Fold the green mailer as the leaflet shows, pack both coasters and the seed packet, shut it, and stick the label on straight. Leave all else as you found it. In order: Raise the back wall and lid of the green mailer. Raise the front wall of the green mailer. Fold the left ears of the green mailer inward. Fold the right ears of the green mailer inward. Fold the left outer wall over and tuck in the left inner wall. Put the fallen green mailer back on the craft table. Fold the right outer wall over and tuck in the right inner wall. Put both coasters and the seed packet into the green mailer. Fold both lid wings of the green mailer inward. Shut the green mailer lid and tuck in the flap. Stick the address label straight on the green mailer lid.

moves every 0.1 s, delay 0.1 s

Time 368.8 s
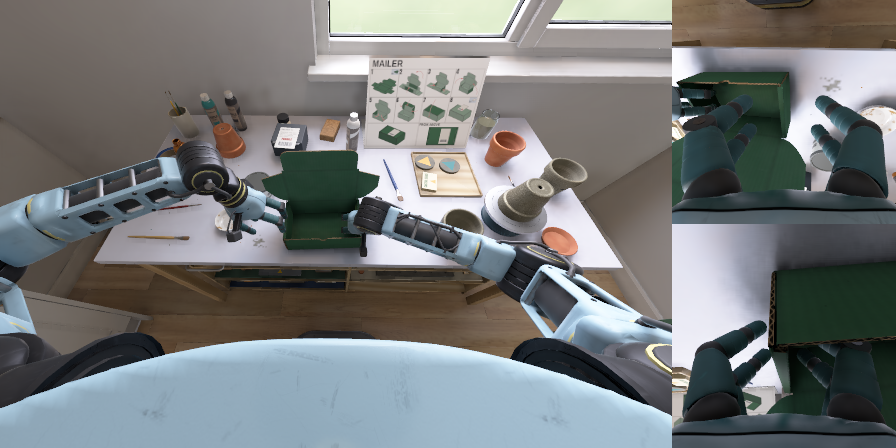C560 R517653337497591542400496502039t518472630i519527630m481528630r481473630e586596278 L456622321521597510402520504064t518540631i519460631m481459631r481540631e382565271 E501560

Rt500498501i500503501r500497501
Rt500499501
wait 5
R501498499
R501488499497500502500
R501476499495499504500
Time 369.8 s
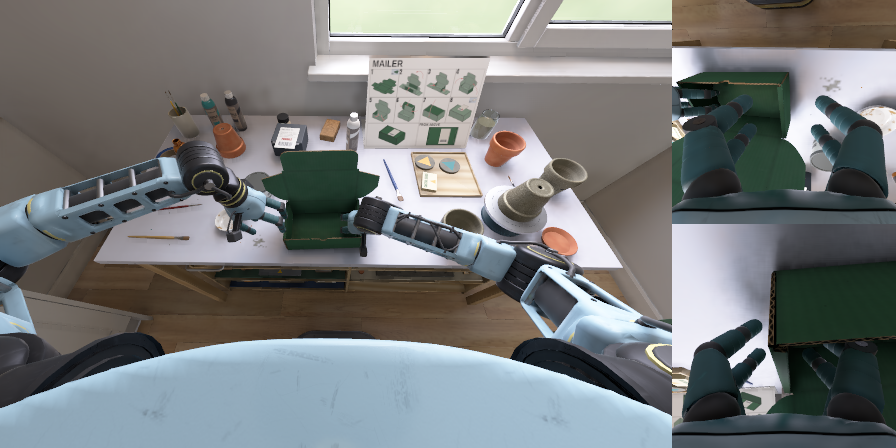C560 R517652337497591541400496502044t519470631i519530631m481530631r481470631e586596278 L456622321521597510402520504064t518540631i519460631m481459631r481540631e382565271 E501560

R502468499493499505500
R502465499492499506500
R502465498491499506500
R504466497491500506500t500494500i500506500m500506500r500494500 L502499496499500500500t500494500i500506500m500505500r500494500
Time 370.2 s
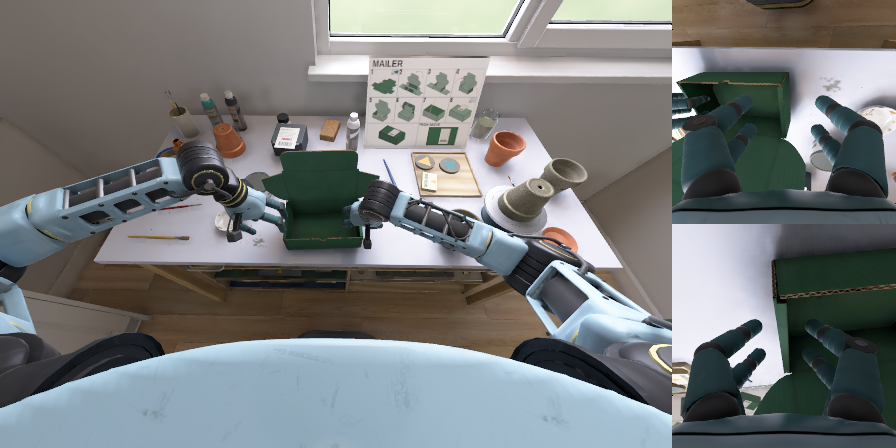C560 R517641336490594533401489501044t519470631i519530631m481530631r481470631e589592280 L456622321521597510402520504064t518540631i519460631m481459631r481540631e382565271 E501560

R518470490487503506500t500490500i500511500m500511500r500489500 L513499481494499503500t500488500i500512500m500511500r500488500
R534474483482506506500i500510500 L524499466490499507500t500488500i500512500m500511500r500488500
R546478478479507506500 L522499469491500507500t500493500i500510500m500511500r500489500
R550481478479508505500t500498500 Lt500493498i500511498m500511498r500489498
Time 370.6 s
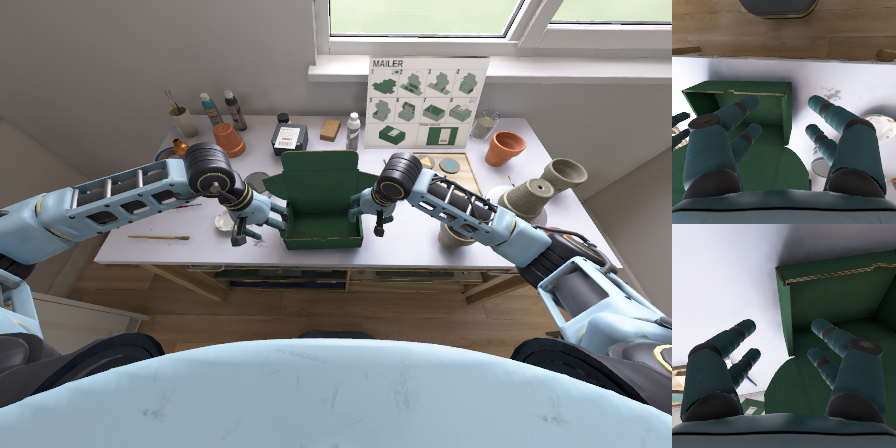C560 R525630332484597518402483508062t519461631i519539631m481539631r481461631e597588278 L461622313516599502401516501043t518529631i519470631m481469631r481530631e386567276 E501560

R552490486484505499500 Lt500497500i500504500m500505500r500496500
R552500497489502492500 Lt500492498i500511497m500511497r500490497
R551509509494499486500 Lt500500501i500499501m500499501r500502501
R547513519497499484500
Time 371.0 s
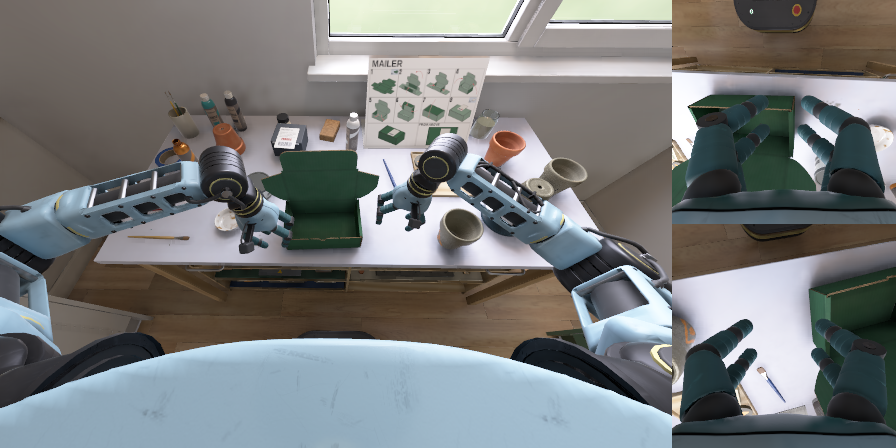C560 R543628328487599501402487516064t519460631i519540631m481540631r481460631e604583274 L462622311514599500401514501028t518523630i519479630m481478630r481521630e386567277 E501560

R535513533499501488500 Li500495501
R521511545500504493500 Lm500498500
R510509553501506497500 L500500499r500501500
R505507552501506499500
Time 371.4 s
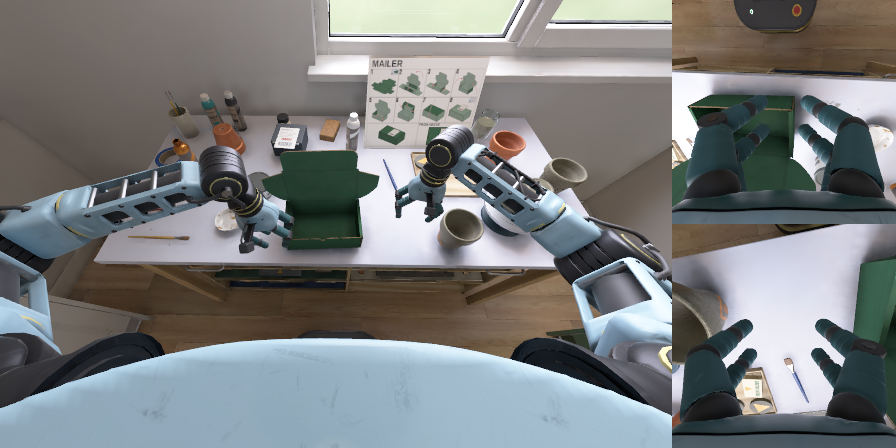C560 R555632341499600499402500518064t519460631i519540631m481540631r481460631e598582281 L462622311514599500401514501034t518525631i519475631m481475631r481525631e386567277 E501560

R503504536
hold
R501500504502501499500
hold
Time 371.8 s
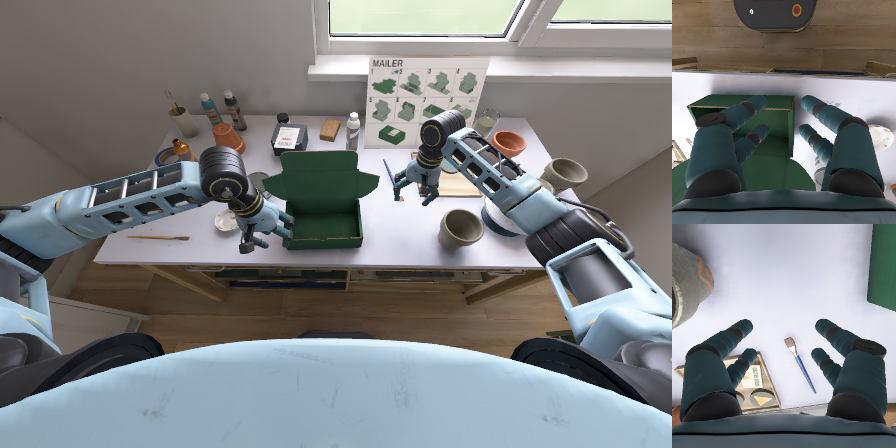C560 R556634352500600499403500522064t519460631i519540631m481540631r481460631e593581285 L462622311514599500401514501034t518525631i519474631m481475631r481526631e386567276 E501560

R500500499
hold
R500500499
R501500499 B500499502
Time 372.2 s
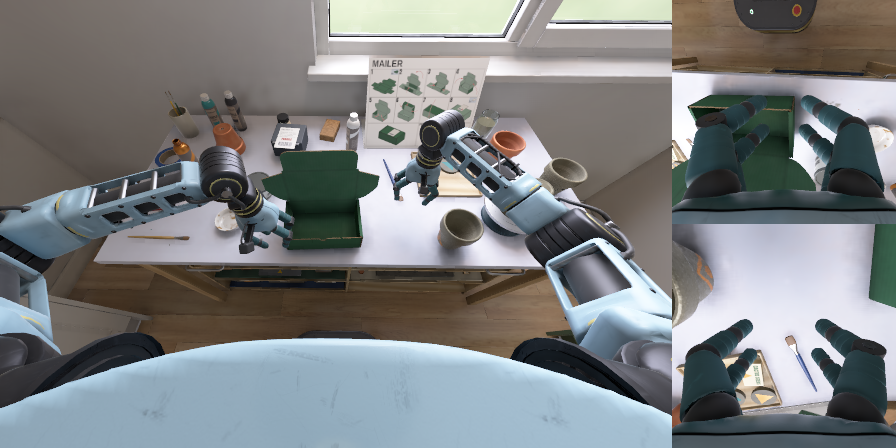C560 R556634353500600500403500523064t519460631i519540631m481540631r481460631e593581286 L462622311514599500401514501035t518525631i519474631m481475631r481526631e386567277 E501560

R502499498500501500500 B500499503
R503499497 B500499504
R504499497500501500500 B500498505
R504500496500501500500 B499498507
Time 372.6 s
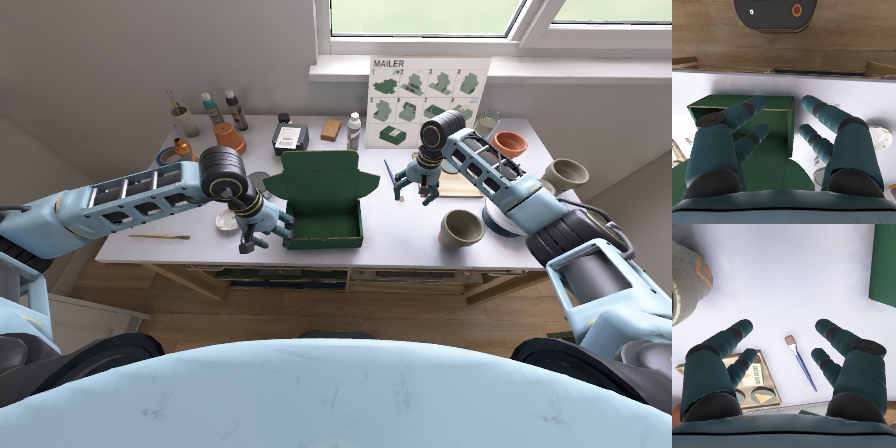C560 R556634352500600500403500524064t519460631i519540631m481540631r481460631e594581285 L462622311514599500401514501035t518525631i519474631m481475631r481526631e386567276 E501560

R506500496500502500500 B499497508
R506499495500502500500 B500497508
R507499495500502500500 B500497509
R507500495500503500500 B500496511
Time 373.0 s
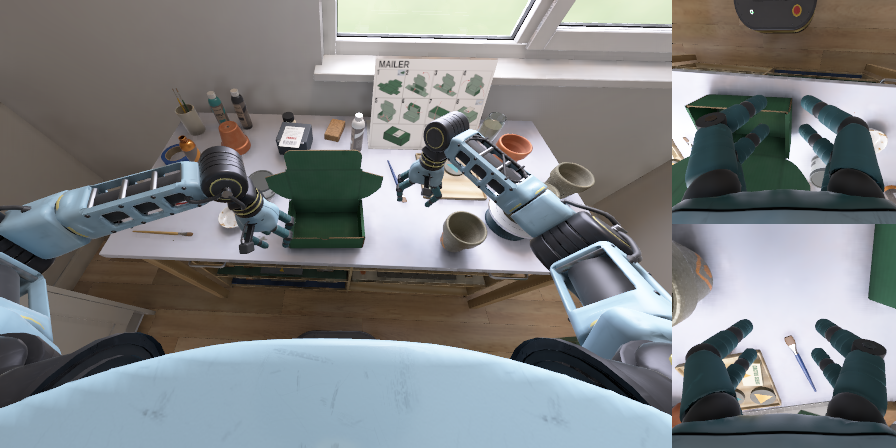C560 R558634351500600500403500526064t519460631i519540631m481540631r481460631e595581284 L462622311514599500401514501035t518525631i519474631m481475631r481526631e386567276 E501560

R507500494500503500500 B499496512
R508499493500503500500 B499496513
R509499492500503500500 B499495514
R510499492500504500500 B500495515
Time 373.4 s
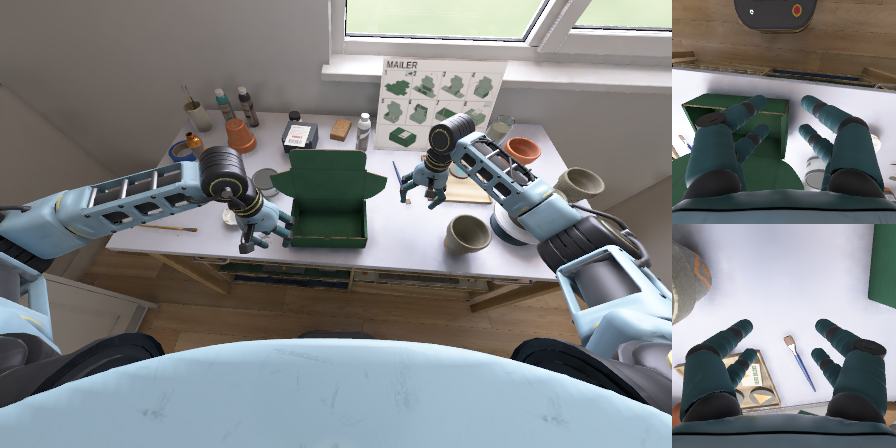C560 R561634349500600500404500529064t519460631i519540631m481540631r481460631e598581282 L462622311514599500401514501035t518525631i519474631m481475631r481526631e386567276 E501560

R511500492500504500500 B500495516
R511500492500504500500 B499494516
R511500491500504500500 B499493517
R512499489500504500500 B499494518
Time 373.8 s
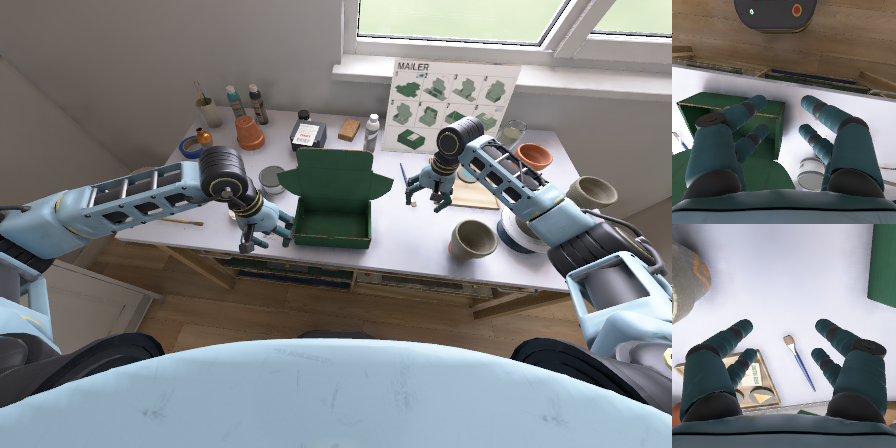C560 R565634346500600500406500534064t519460631i519540631m481540631r481460631e602581279 L462622311514599500401514501035t518525631i519474631m481475631r481526631e386567276 E501560

R512500489500504500500 B499494519
R512499489500505500500 B499493520
R512499489499505500500 B500493521
R513500488499505500500 B500493521
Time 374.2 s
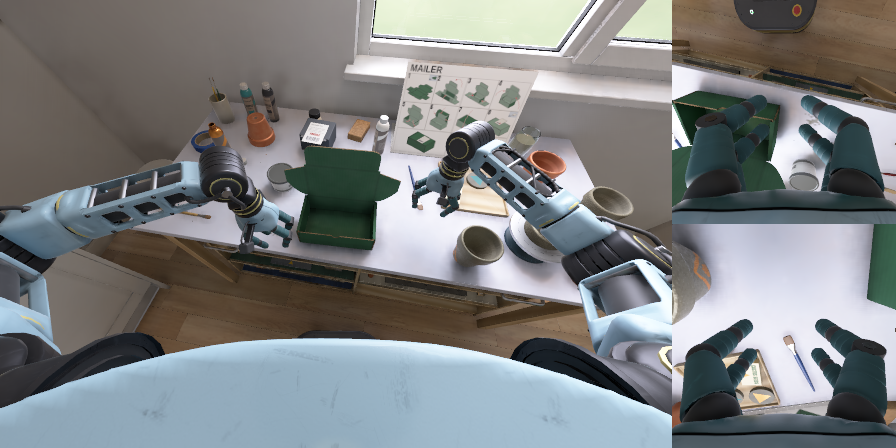C560 R569634343500600500408500540064t519460631i519540631m481540631r481460631e605581275 L462622311514599500401514501035t518525631i519474631m481475631r481526631e386567276 E501560

R512500488500505500500 B499492522
R512500487500505500500 B499492522
R513499486500505500500 B499492523
R513499486500505500500 B499492523
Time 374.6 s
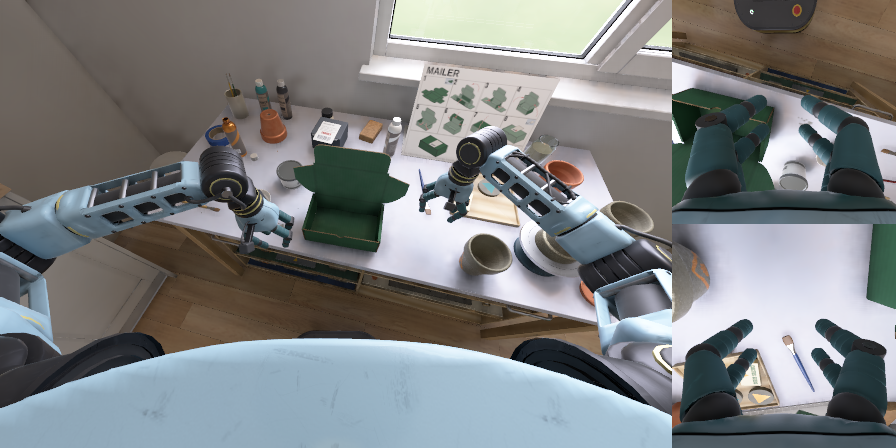C560 R574634339500600500411500545064t519460631i519540631m481540631r481460631e609580271 L462622311514599500401514501035t518525631i519474631m481475631r481526631e386567276 E501560

R513500486500506500500 B499492524
R513499485500506500500 B499492524
R513499485499506500500 B499492524
R512499484499506500500 B499491524
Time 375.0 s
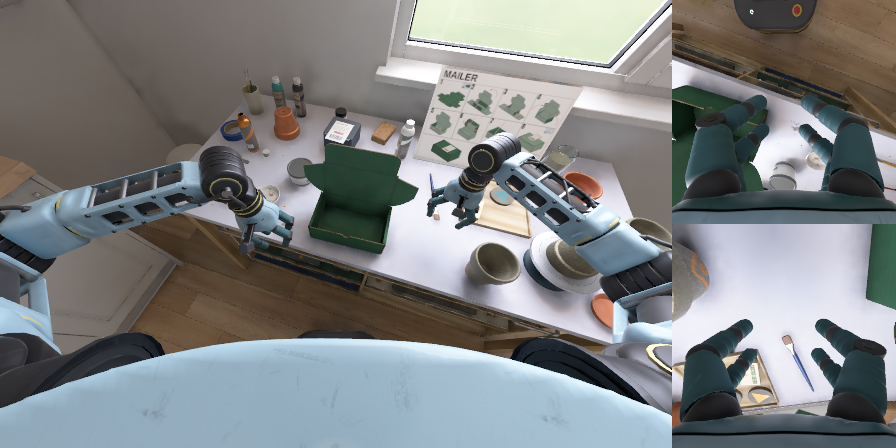C560 R579634334500600500414500552064t519460631i519540631m481540631r481460631e614578266 L462622311514599500401514501035t518525631i519474631m481475631r481526631e386567276 E501560

R512500484500506500500 B499491525
R513500484500506500500 B499491525
R512500483500505500500 B499492525
R512500483499505500500 B500492525
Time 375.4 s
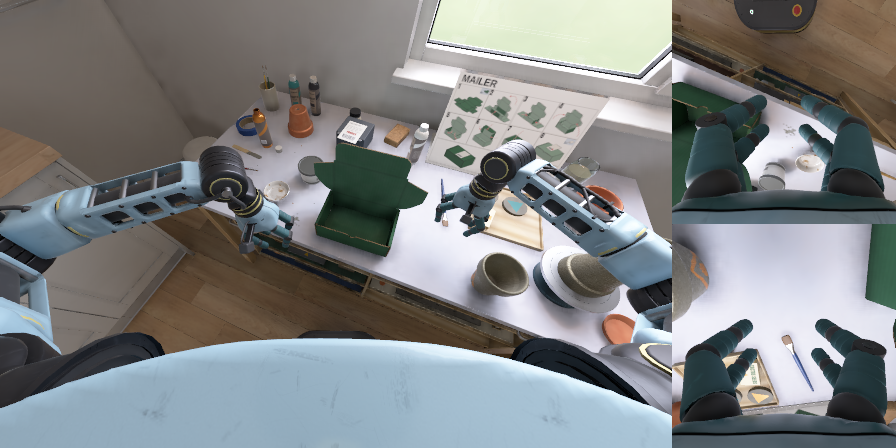C560 R583634328500600500419500558064t519460631i519540631m481540631r481460631e617575260 L462622311514599500401514501035t518525631i519474631m481475631r481526631e386567276 E501560

R511499483500506500500 B500491525
R510499484500506500500 B499491524
R511499483500506500500 B499492524
R510499482500506500500 B499492524
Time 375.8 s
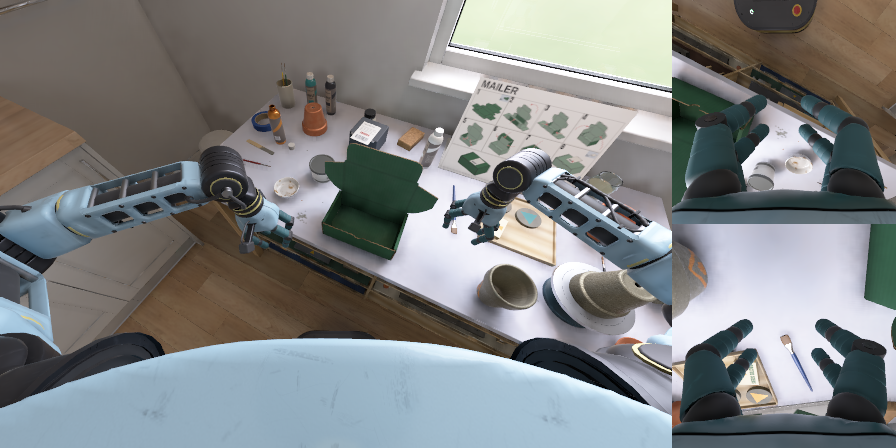C560 R587634322500600500423500564064t519460631i519540631m481540631r481460631e621570254 L462622311514599500401514501035t518525631i519474631m481475631r481526631e386567276 E501560

R509499482499506501500 B499492524
R509500483499505500500 B499492524
R509499483500505500500 B499492523
R509500483500505500500 B499492523
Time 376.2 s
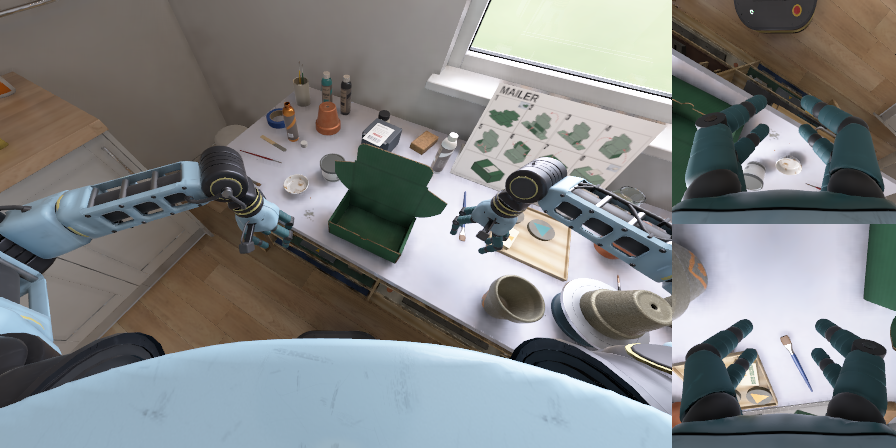C560 R591634317500600500428500569064t519460631i519540631m481540631r481460631e624564249 L462622311514599500401514501035t518525631i519474631m481475631r481526631e386567276 E501560

R508499483500505500500 B499492522
R507499483499505500500 B499492522
R506499484499505500500 B499493521
R506499484500505501500 B499493520
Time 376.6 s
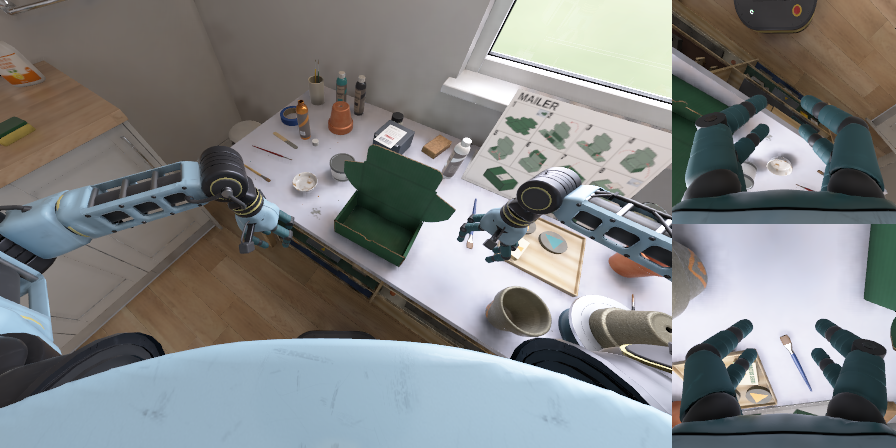C560 R594634311500600500432500573064t519460631i519540631m481540631r481460631e626557245 L462622311514599500401514501035t518525631i519474631m481475631r481526631e386567276 E501560

R506499485500505500500 B499493520
R506499485500505500500 B500493519
R505500485500505500500 B500494518
R505500486500504500500 B499494518
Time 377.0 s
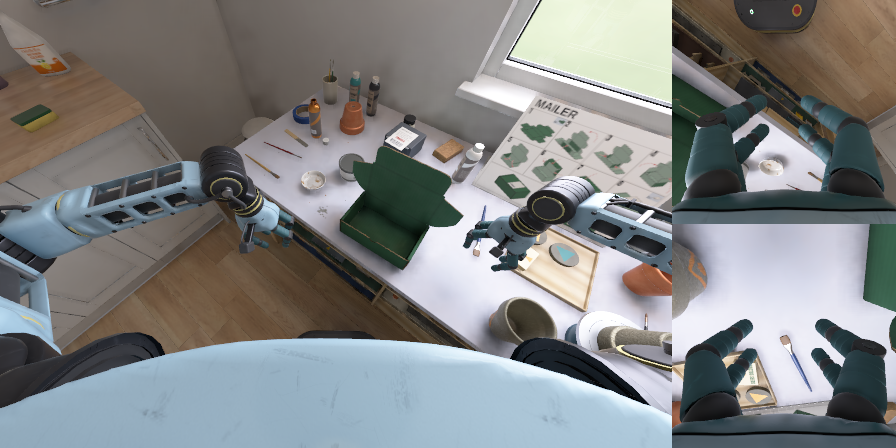C560 R596634306500600500437500578064t519460631i519540631m481540631r481460631e626550242 L462622311514599500401514501035t518525631i519474631m481475631r481526631e386567276 E501560

R503500486500504500500 B499494517
R503499487500504500500 B499495516
R503499488 B500495514
R503499489499503500500 B500495514
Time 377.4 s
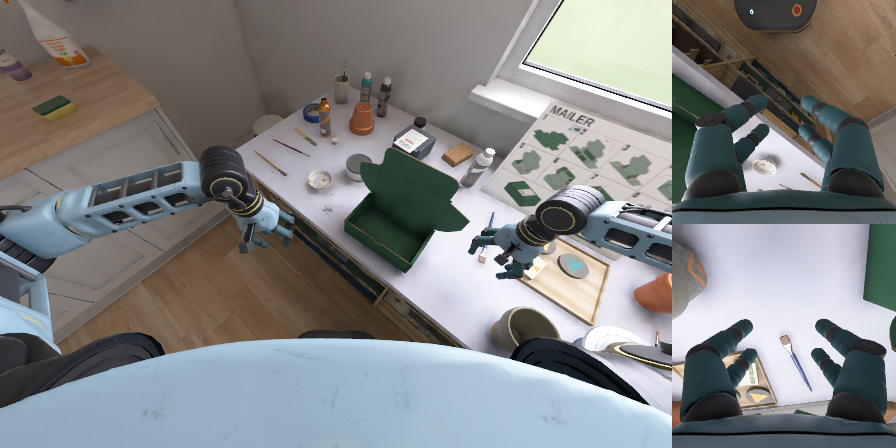C560 R597634301500600500441500581064t519460631i519540631m481540631r481460631e626544239 L462622311514599500401514501035t518525631i519474631m481475631r481526631e386567277 E501560

R503499490499503500500 B499495513
R503499490500503500500 B499496512
R502499489500503500500 B500497510
R502499491 B500497510
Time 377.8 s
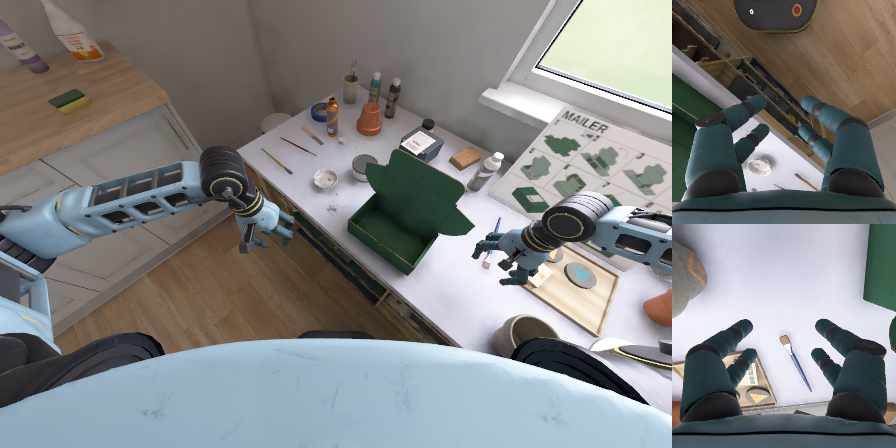C560 R599634297500600500444500583064t519460631i519540631m481540631r481460631e626540238 L462622311514599500401514501035t518525631i519474631m481475631r481526631e386567277 E501560

R501500493500502500500 B499497509
R501500494 B499497507
R501500493500502500500 B500498506
R501499494 B500498505
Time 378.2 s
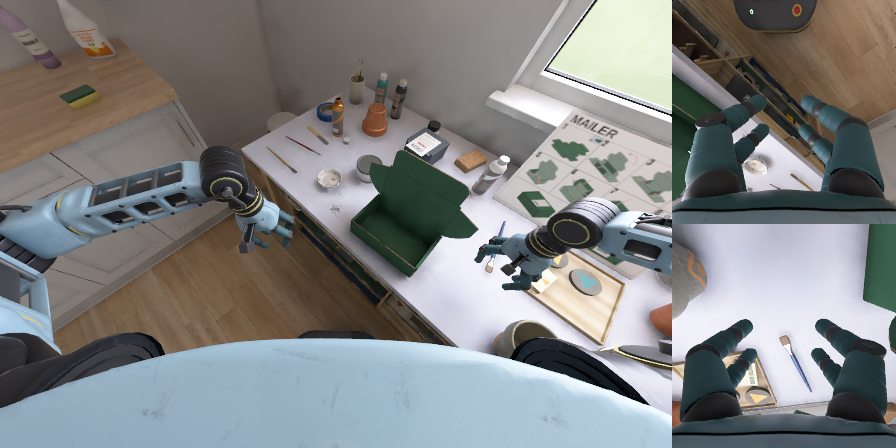C560 R599634295500600500446500584064t519460631i519540631m481540631r481460631e625537237 L462622311514599500401514501035t518525631i519474631m481475631r481526631e386567277 E501560

R500499496 B500498504
B500499503
R500499498
hold
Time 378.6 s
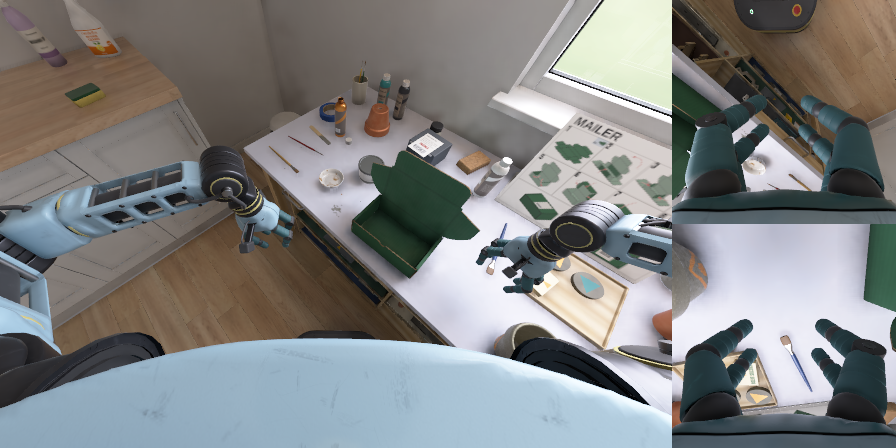C560 R600634294500600500447500585064t519460631i519540631m481540631r481460631e625536236 L462622311514599500401514501035t518525631i519474631m481475631r481526631e386567277 E501560

hold
hold
R521502500
R543505500500501500500
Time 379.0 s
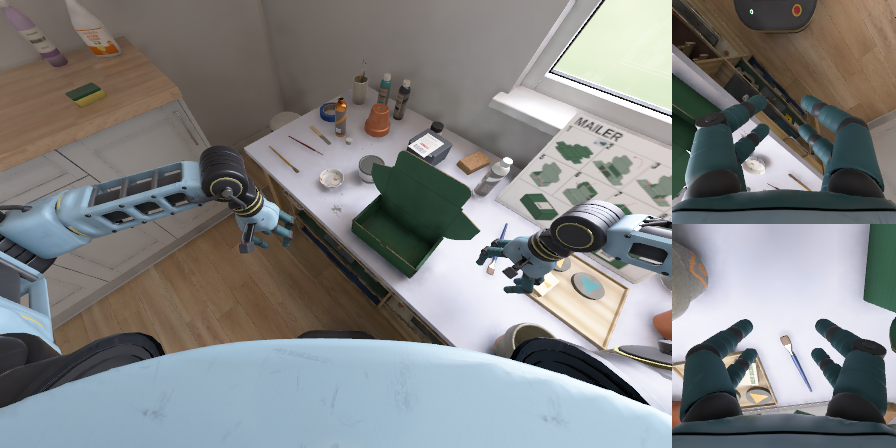C560 R600634294500600500447500585064t519460631i519540631m481540631r481460631e625536236 L462622311514599500401514501035t518525631i519474631m481475631r481526631e386567277 E501560

R559506500500502500500
R562506500
R562506500501502499500
R562506500
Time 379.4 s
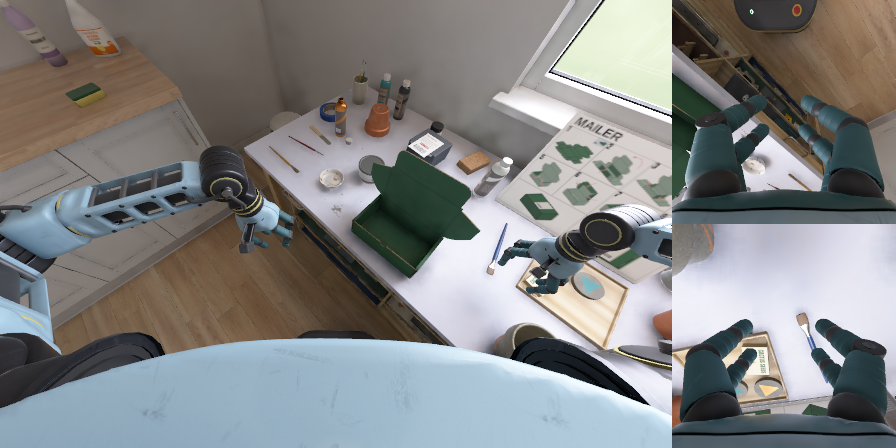C560 R620637294499600499448500586064t519460631i519540631m481540631r481460631e625534234 L462622311514599500401514501035t518525631i519474631m481475631r481526631e386567277 E501560

R561506500501502499500
R558506500
R539504500
hold
